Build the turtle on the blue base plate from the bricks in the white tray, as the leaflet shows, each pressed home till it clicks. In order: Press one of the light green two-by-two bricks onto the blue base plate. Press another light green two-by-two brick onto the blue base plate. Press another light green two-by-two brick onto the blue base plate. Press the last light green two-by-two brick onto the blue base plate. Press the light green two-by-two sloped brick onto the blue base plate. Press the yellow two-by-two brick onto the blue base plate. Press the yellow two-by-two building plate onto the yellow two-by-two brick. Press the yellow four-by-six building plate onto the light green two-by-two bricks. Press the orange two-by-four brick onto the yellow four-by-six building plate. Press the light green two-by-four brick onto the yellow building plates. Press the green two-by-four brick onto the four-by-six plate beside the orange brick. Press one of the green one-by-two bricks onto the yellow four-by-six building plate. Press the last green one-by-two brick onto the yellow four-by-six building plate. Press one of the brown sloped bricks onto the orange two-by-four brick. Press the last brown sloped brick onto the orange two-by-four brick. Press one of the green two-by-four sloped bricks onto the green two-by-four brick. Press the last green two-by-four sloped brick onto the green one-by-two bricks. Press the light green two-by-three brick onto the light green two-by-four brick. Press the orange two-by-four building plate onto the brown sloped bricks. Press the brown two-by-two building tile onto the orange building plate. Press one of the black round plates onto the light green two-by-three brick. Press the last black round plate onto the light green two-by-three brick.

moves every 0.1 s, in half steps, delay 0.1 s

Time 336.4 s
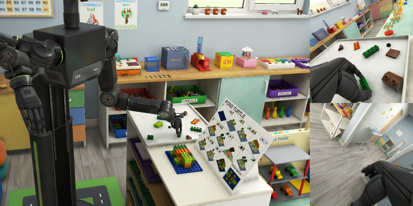C523 R413617482500600500562501422081t513490603i518589604m503590605r489590602l476588586e331555529 L543715660525596488465497406017t513481605i513440605m505463562r492466556l482467550e449665656

Lm500500497r500500497l501500498
Lt501487497i502511498m500500497l501500498
L498498501m500500497r500500498
L498494501r500500498l500500498
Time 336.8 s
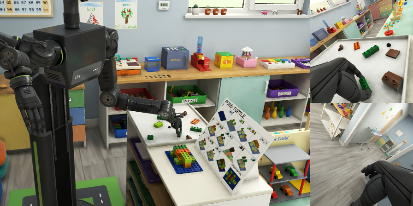C523 R413617482500600500562501422081t513490603i518589604m503590605r489590602l476588586e331555529 L543715660525596488465497406015t513480604i513440605m505463559r492466553l483467548e449665656

L499488503t501489497i501512497m500500497r500500498l500500498
L501482502e501500508
L501478502m500500498r500500498l500500498
L500476500m500500498r500500498
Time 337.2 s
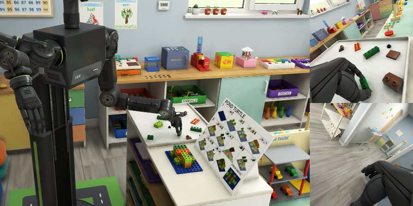C523 R413617482500600500562501422081t513490603i518589604m503590605r489590602l476588586e331555529 L543713660525596488465497406015t513479604i513440605m505463555r492466551l483467546e449665656

L500470500
L501470502
L501478502m500499499r500499499l500499499
hold
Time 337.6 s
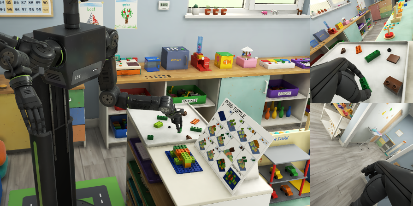C523 R413617482500600500562501422081t513490603i518589604m503590605r489590602l476588586e331555529 L543708660525596488465497406015t513480604i513440605m505463553r492466549l482467544e449665657

hold
hold
L490488496498514501500r499499499l500499499
L480476489496528502500
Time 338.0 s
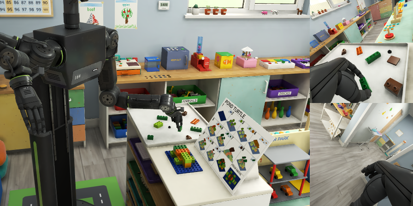C523 R413617482500600500562501422081t513490603i518589604m503590605r489590602l476588586e331555529 L543707660525596488465497406016t513480604i513440605m505462553r492465548l482466543e449665657

L468470479496540502500
L459476473496544502500
R499502503 L455482469497546503500e452488552
L454486467495546504500e461482568
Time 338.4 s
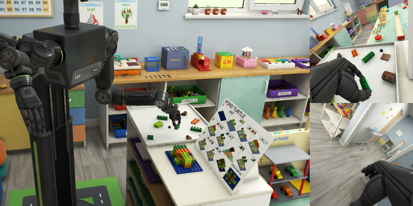C523 R413617482500600500562501422081t513490603i518589604m503590605r489590602l476588586e331555529 L537702656520596481445495416016t513480604i513440605m505462553r491465547l482465543e443664662

L455490464495546504500e470476581
L455494462495546504500e474474575
L454496460495546504500e477476565
L455496458495546504500
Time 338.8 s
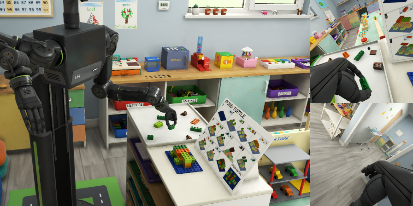C523 R413617482500600500562501422081t513490603i518589604m503590605r489590602l476588586e331555529 L531700651514596476428493431016t513480604i513440605m505462553r491465547l482465543e437661674

L457496457496546506500
L460498456496546506500
L464498454496548506500
L465500451498548505500
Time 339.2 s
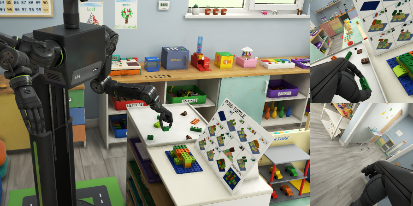C523 R413617482500600500562500422081t513490603i518589604m503590605r489590602l476588586e331555529 L522699642502596472411489456016t513480604i513440605m505462553r491465547l482465543e434657682

L471500449498546505500
L474502446498546505500
L481500443498546505500
L489500440498546505500
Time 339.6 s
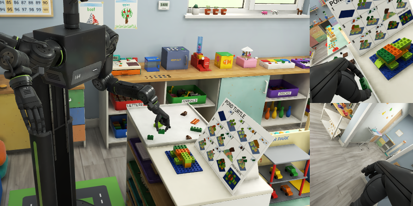C523 R413617482500600500562500422081t513490603i518589604m503590605r489590602l476588586e331555529 L516698633492596472403487482016t513480604i513440605m505462553r491465547l482465543e436655687

L497500439498546505500
L506500439498546505500
L515500440500546506500
L524500443500546506500
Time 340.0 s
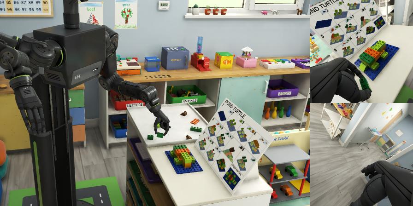C523 R413617482500600500562500422081t513490603i518589604m503590605r489590602l476588586e331555529 L515698623482595475402484509016t513480604i513440605m505462553r491465547l482465543e444655689

L534498445500548506500
L539498447500548504500
L545498452500546504500
L549500456502546504500
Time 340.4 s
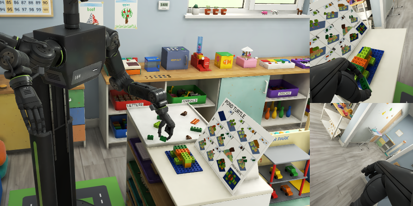C523 R413617482500600500562500422081t513490603i518589604m503590605r489590602l476588586e331555529 L519698614474595481407481532016t513480604i513440605m505462553r491465547l482465543e459654687

L553500459502546504500
L554500463502546504500
L555500465502546504500
L556500467502544504500
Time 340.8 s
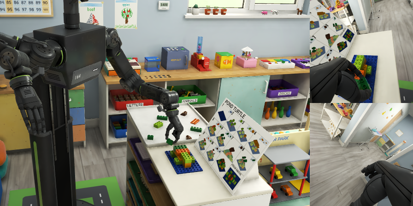C523 R413617482500600500562500422081t513490603i518589604m503590605r489590602l476588586e331555529 L528697607467594491422477558016t513480604i513440605m505462553r491465547l482465543e474652681

L556502469503544503500
L557502470503546503500
L557502470503546503500e577464441
L556502473503546501500e577456441
